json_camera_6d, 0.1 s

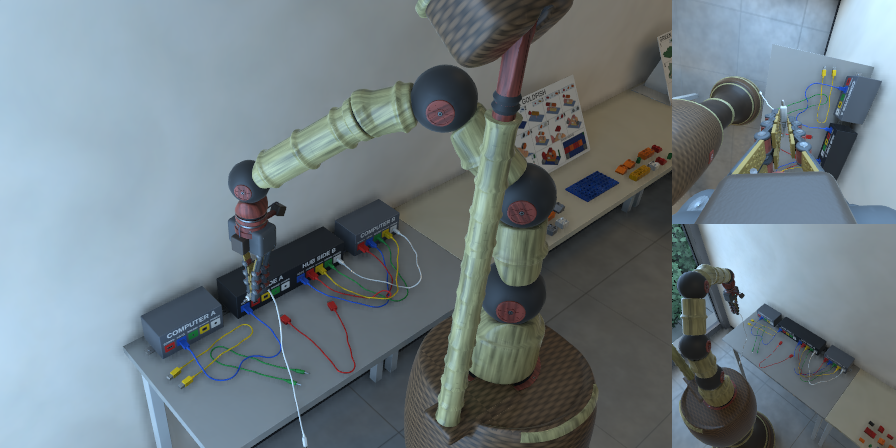R -175 136 1534, -3 79 61, -81 -38 45, 10. Base. Camera 1423, 3 -79 -61
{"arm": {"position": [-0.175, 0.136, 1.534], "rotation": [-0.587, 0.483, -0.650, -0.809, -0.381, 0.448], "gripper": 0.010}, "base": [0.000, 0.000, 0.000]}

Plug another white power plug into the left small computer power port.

{"arm": {"position": [-0.171, 0.096, 1.503], "rotation": [-0.717, 0.408, -0.565, -0.696, -0.457, 0.554], "gripper": 0.006}, "base": [0.000, 0.000, 0.000]}
